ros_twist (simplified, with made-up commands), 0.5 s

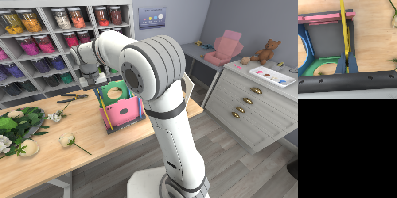R 482 322 183, 0 0 -100, -32 95 0, 5. Camera 5 137 581, 72 -12 -68, -16 -99 0

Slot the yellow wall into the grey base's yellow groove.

twist: {linear: {x: 0.001, y: 0.001, z: 0.016}, angular: {x: 0.00, y: 0.00, z: 0.01}}
gripper: {position: 0.024}
